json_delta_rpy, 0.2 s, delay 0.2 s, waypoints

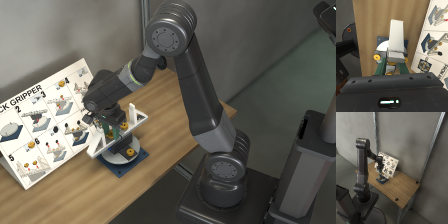R 472 4 147, 1 0 -100, 99 -11 1, 31. Base. Camera -84 702 1131, 31 -63 -71, -90 -44 0

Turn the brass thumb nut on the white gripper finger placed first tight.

{"arm": {"position": {"x": 0.2, "y": 0.0, "z": 0.5}, "rotation": {"roll": 0.0, "pitch": 0.0, "yaw": 52.0}}, "base": {"forward": -0.2, "left": 0.0, "turn_left": 0.0}}
